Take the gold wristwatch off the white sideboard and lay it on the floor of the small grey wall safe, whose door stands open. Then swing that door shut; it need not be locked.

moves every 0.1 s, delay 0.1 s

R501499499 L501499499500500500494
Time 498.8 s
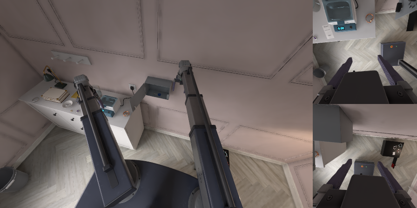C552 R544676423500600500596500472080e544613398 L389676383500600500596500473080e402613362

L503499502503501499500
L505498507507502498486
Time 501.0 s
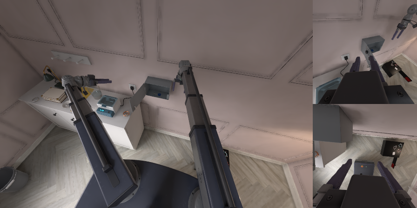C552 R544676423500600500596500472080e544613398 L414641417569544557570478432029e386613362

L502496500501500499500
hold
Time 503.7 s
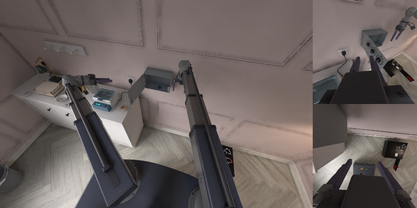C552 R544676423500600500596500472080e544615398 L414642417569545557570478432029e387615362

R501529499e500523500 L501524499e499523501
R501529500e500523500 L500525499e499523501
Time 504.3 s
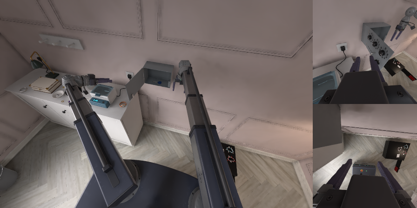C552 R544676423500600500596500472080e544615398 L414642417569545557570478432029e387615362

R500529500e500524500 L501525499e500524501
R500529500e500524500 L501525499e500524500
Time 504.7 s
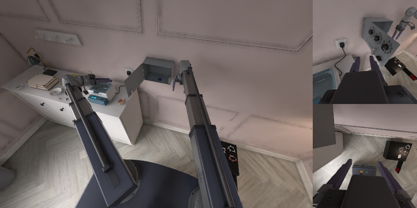C552 R544676423500600500596500472080e544615398 L414642417569545557570478432029e387615362

R501530499e500523500 L501525499e500523501
R501530500e500524500 L501525499e499524501
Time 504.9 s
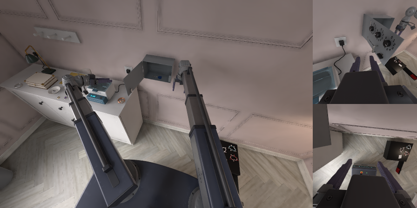C552 R544676423500600500596500472080e544615398 L414642417569545557570478432029e387615362

R501529500e500523500 L500525500e499523501
R501529499e500524500 L501525500e499524501
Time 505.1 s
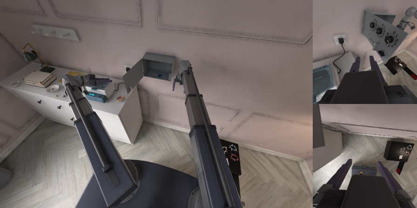C552 R544676423500600500596500472080e544615398 L414642417569545557570478432029e387615362

R501530499e500524499 L501525500e500524501
R501529499e500524500 L501524499e500524500
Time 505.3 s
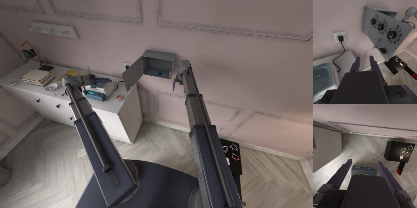C552 R544676423500600500596500472080e544615398 L414642417569545557570478432029e387615362

R500529500e500524500 L501525499e499524500
R500529500e500524500 L501525499e499524500
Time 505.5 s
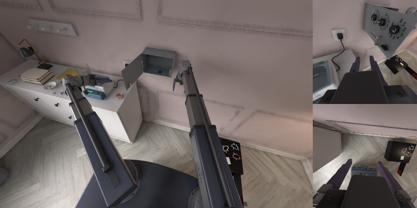C552 R544676423500600500596500472080e544615398 L414641417569544557570478432029e387615362

R500529499e500524500 L501525499e500524501
R501529499e500524499 L500525499e499524501
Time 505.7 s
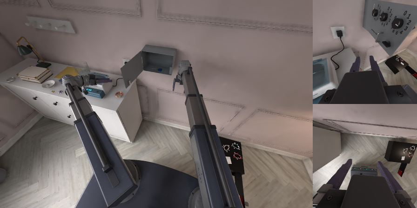C552 R544676423500600500596500472080e544615398 L414641417569544557570478432029e387615362

R501530499e500524500 L500525499e499524501
R501529500e500523500 L501524500e499523501
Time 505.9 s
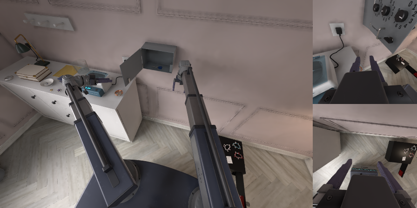C552 R544676423500600500596500472080e544615398 L414641417569544557570478432029e387615362

R501528500e500524500 L501524500e500524501
R501526500e500523500 L501522500e499523501
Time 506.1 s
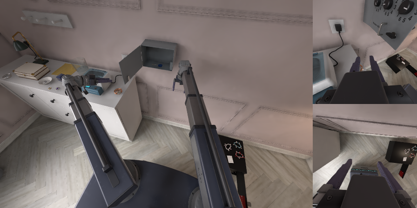C552 R544676423500600500596500472080e544615398 L414641417569544557570478432029e387615362

R501522499e500523500 L501519499e498523500
R500517499e500518499 L501514499e499518500
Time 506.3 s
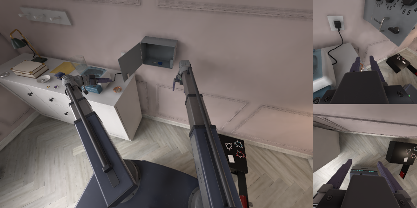C552 R544676423500600500596500472080e544614398 L414641417569544557570478432029e387614362

R500511499e500513500 L500510499e499513500
R500506500e500508500 L500506499e499508501
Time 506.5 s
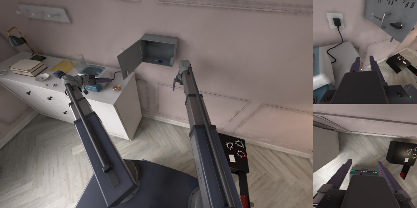C552 R544676423500600500596500472080e544614398 L414641417570543557570478432029e386614361

R501503500e500504500 L501503499e499504501
hold
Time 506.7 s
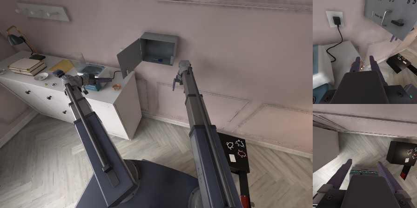C552 R544676423500600500596500472080e544613398 L414641417570543557570478432029e386613361

R501499499
hold
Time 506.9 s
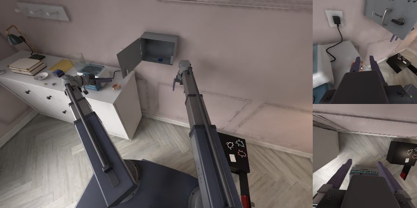C552 R544676423500600500596500472080e544613398 L414641417570543557570478432029e387613361

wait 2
R500502500 L500501500
R500508500e500510500 L500508500e499510501
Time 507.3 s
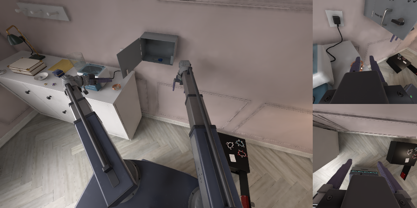C552 R544676423500600500596500472080e544613398 L414641417570543557570478432029e386613362

R500518499e500517500 L501517500e500517501
R501525499e500523499 L501524499e500523501
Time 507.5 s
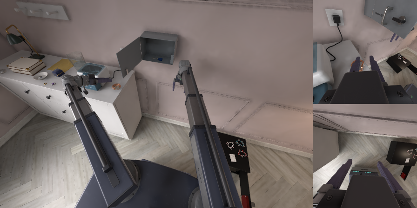C552 R544676423500600500596500472080e544613398 L414641417570543557570478432029e386613362

R501528499e500524500 L501528499e501524501
R501528500e500524500 L500527499e500524501
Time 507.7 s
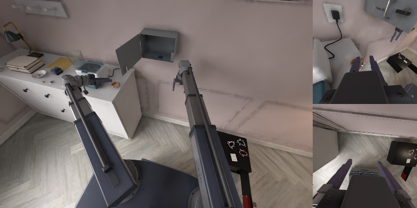C552 R544676423500600500596500472080e544613398 L414641417569544557570478432029e387613362

R501525500e500524500 L501523500e499524501
R501519500e500520500 L501516500e499520500
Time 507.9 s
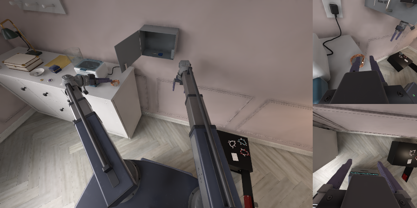C552 R544676423500600500596500472080e544613398 L414641417569544557570478432029e387613362

hold
R500501499
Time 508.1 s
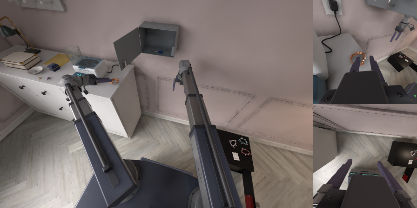C552 R544676423500600500596500472080e544613398 L414641417570543557570478432029e387613362

hold
hold
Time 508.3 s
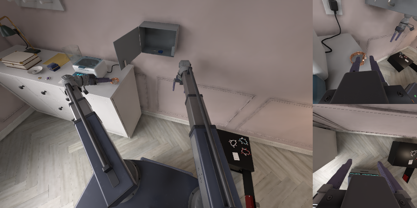C552 R544676423500600500596500472080e544613398 L414641417570543557570478432029e387613362

hold
L506505504498500502500
L512511510496500505500
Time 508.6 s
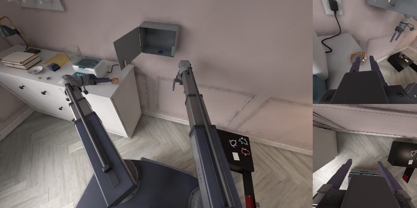C552 R544676423500600500596500472080e544613398 L414641417570543557570478432029e387613362

L515514513495500506500
L513513511495499506500
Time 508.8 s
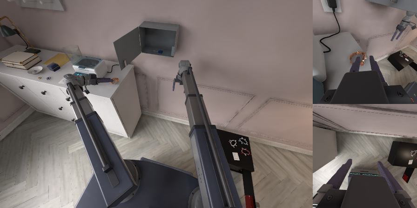C552 R544676423500600500596500472080e544613398 L417644420568548556571479432029e391613366

L511511508496499505500
L509509506497500505500
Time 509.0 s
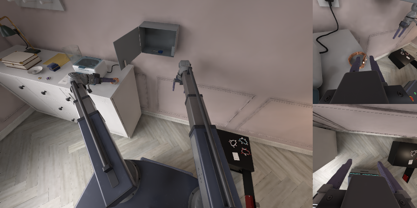C552 R544676423500600500596500472080e544613398 L420646422566552554572479434029e394613368

L507507505497500504500
L505505503498500503500
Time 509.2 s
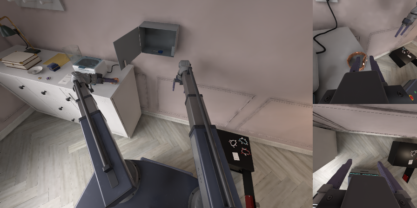C552 R544676423500600500596500472080e544613398 L421648423564555553572480434029e395613369

L503502502
hold
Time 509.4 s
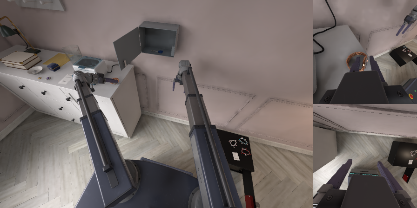C552 R544676423500600500596500472080e544613398 L422649424563557552573480434029e396613370

hold
L501499499500500500471
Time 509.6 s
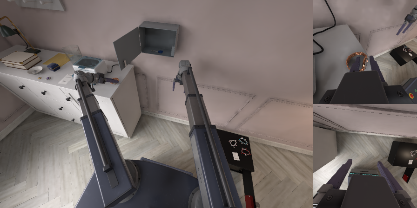C552 R544676423500600500596500472080e544613398 L422650424563558552573480434029e396613370

hold
hold
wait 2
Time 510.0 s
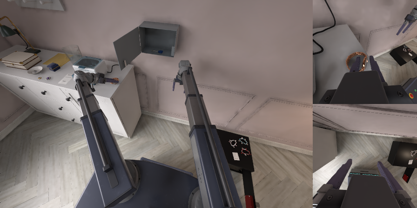C552 R544676423500600500596500472080e544613398 L422650424563558552573480434020e396613370

hold
hold
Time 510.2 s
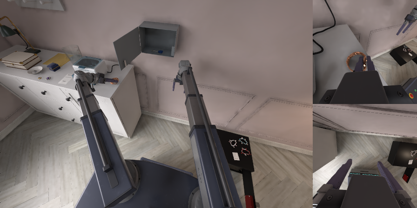C552 R544676423500600500596500472080e544613398 L422650424563558552573480434008e396613370

hold
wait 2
R501498500 L500498499
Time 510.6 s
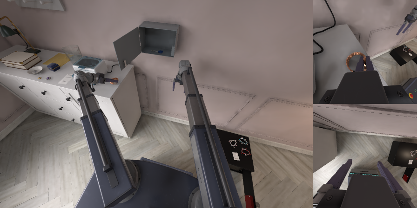C552 R544676423500600500596500472080e544613398 L422650424563558552573480434007e396613370

R501494500e500495500 L500493499e500495500
R501487500e500488500 L500487499e500488500
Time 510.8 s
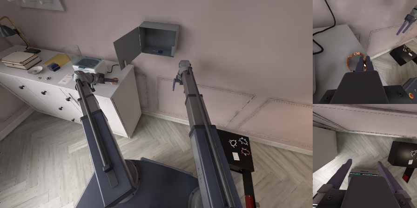C552 R544676423500600500596500472080e544613398 L422650424563557552573480434007e396613370

R500480499e500481500 L501480500e500481500
R500475499e500478500 L501475500e500478500
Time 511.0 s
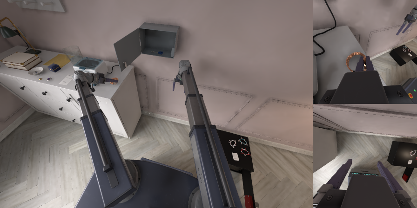C552 R544676423500600500596500472080e544613398 L422650424563558552573480434007e396613370

R500470499e500477500 L501470499e499477499
R501468500e500476500 L500468499e498476498
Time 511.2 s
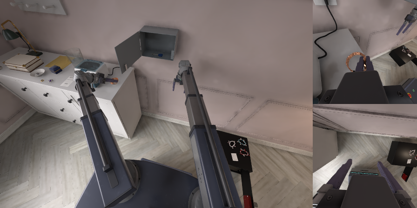C552 R544676423500600500596500472080e544613398 L422649424563557553573480434007e396613370

R501468500e500476500 L500469499e499476499
R501469499e500476500 L501472500e500476500
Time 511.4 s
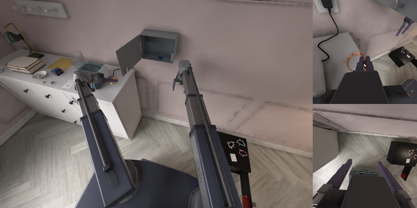C552 R544676423500600500596500472080e544613398 L422649424564556553572480434007e396613370

R500468499e500476499 L501471500e500476500
R500469499e500476500 L501472499e500476500
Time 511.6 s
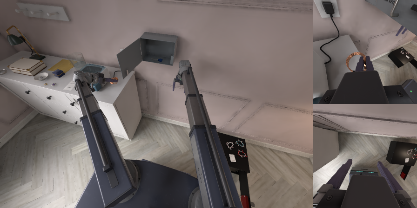C552 R544676423500600500596500472080e544613398 L422649424564556553572480434007e396613370

R500468500e500476500 L501471499e500476499
R501469500e500477500 L501473499e500477500
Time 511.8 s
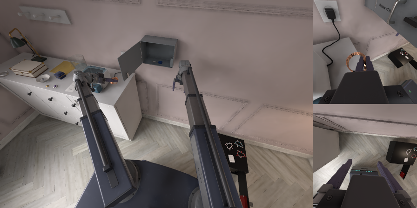C552 R544676423500600500596500472080e544613398 L422649424564556553572480434007e396613370

R501469499e500477500 L501472500e500477500
R501469499e500477499 L501473500e500477500
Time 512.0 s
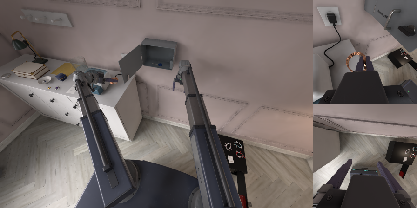C552 R544676423500600500596500472080e544613398 L422649424564556553572480434007e396613370

R501469499e500476500 L500472499e500476500
R501469500e500476500 L500472499e500476499
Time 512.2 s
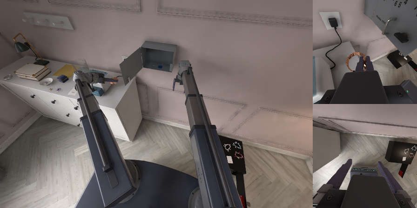C552 R544676423500600500596500472080e544613398 L422649424564556553572480434007e396613370

R501470500e500476500 L500473499e500476500
R500473499e500476500 L501476499e501476501
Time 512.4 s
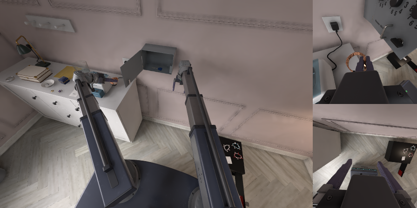C552 R544676423500600500596500472080e544613398 L422649424564556553572480434007e396613370

R500479499e500480499 L501482499e502480501
R500488499e500489500 L501489499e501489501
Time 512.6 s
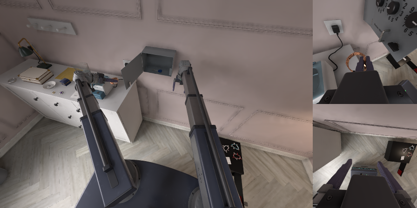C552 R544676423500600500596500472080e544613398 L422650424563557552573480434007e396613370

hold
L501499500
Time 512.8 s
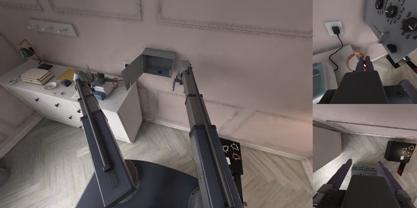C552 R544676423500600500596500472080e544613398 L422650424563557552573480434007e396613370

hold
hold
hold
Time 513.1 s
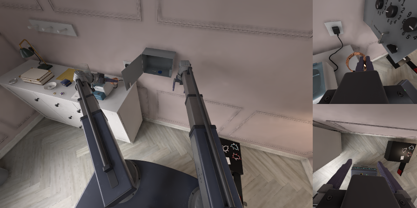C552 R544676423500600500596500472080e544613398 L422650424563557552573480434007e396613370

L500498485
L500497470500501499500
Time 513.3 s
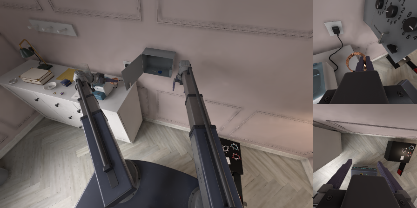C552 R544676423500600500596500472080e544613398 L422650423563557552573480434007e396613369

L501495456501501499500
L503495451501502499500
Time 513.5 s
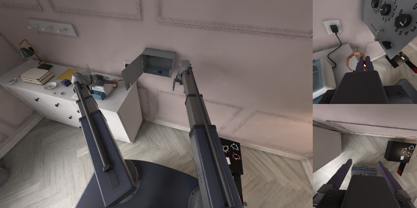C552 R544676423500600500596500472080e544613398 L422649415564557552572480434007e397613361

L509496450501502499500
L516496454501502499500
